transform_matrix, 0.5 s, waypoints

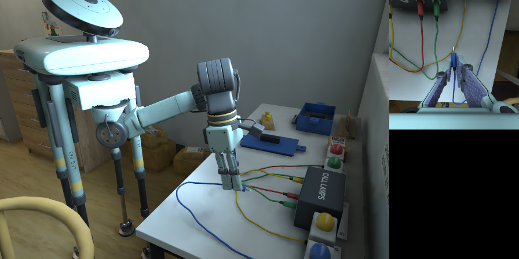R 760 52 97, 19 8 -98, 40 -91 0, 11. Base. Camera 1113 -359 466, -70 59 -40, 64 77 -1
matrix: 0.895 0.404 0.189 0.760 0.396 -0.915 0.081 0.052 0.206 0.002 -0.979 0.097; gripper: 0.011
base: 0.000 0.000 0.000

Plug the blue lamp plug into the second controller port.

matrix: 0.911 0.362 0.195 0.773 0.354 -0.932 0.077 0.180 0.210 -0.001 -0.978 0.079; gripper: 0.000
